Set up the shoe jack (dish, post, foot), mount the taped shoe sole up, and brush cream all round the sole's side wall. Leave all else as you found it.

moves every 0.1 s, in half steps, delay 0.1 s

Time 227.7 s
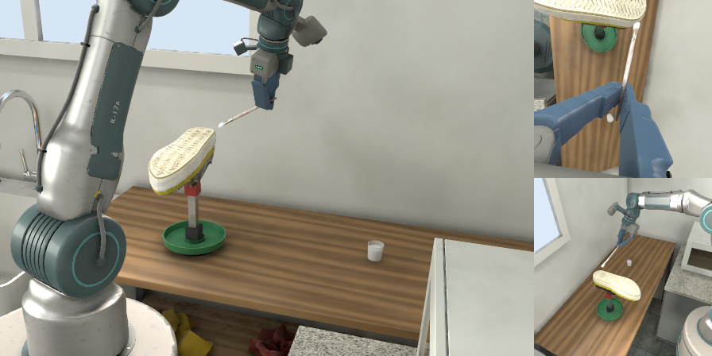C521 R498579565493594535544472585004e449508464

hold
hold
hold
hold
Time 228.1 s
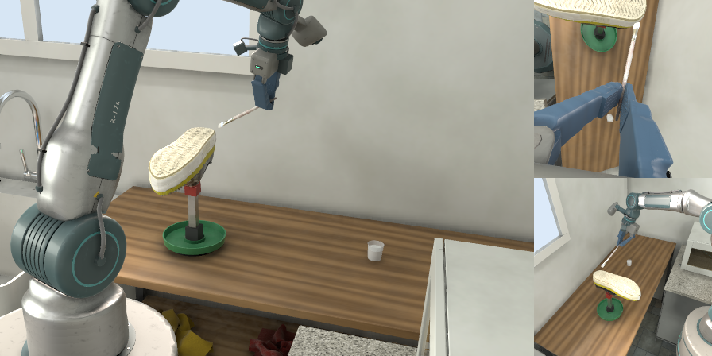C521 R498579565493594535544472585004e449508464

hold
hold
hold
hold
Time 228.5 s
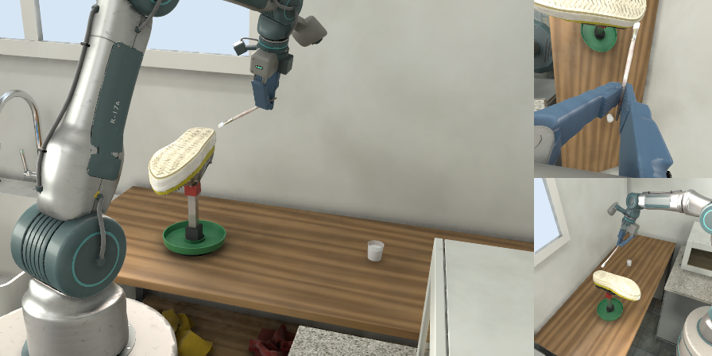C521 R498579565493594535544472585004e449508464

hold
hold
hold
hold
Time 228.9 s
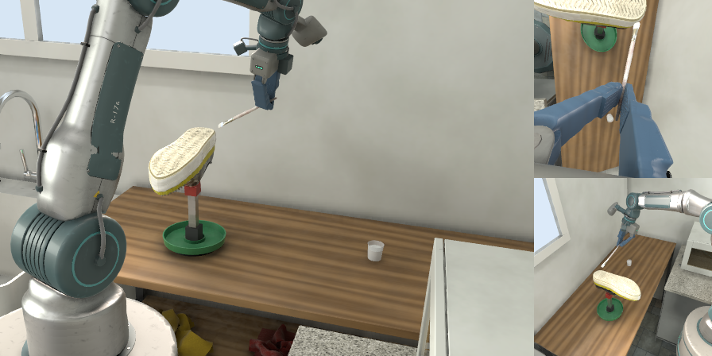C521 R498579565493594535544472585004e449508464

hold
hold
hold
hold
